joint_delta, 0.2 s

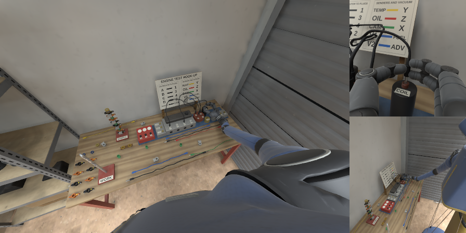R joints 18 44 -43 48 35 40 155, 885 -647 154, 96 26 14, 25 -97 7, 4, tips 0 -14 159, 15 12 160, -15 13 161. Torso joints 926. Base. Camera 129 -35 1011, 62 -21 -75, -33 -94 0

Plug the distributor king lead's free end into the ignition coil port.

R495490528493472515475496t500516489i500489494m500486492
